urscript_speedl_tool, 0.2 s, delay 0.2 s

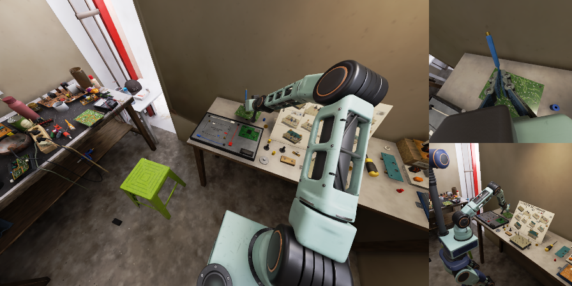R 206 594 741, -11 63 77, 99 2 13, 3. Base. Camera 1462, 0 80 60, 100 0 0

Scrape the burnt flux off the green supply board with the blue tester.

speedl(in_tool([-0.056, 0.000, -0.074, 0.00, 0.00, 0.00]), a=5)
rq_move(255)
set_base([0.000, 0.000, 0.00])
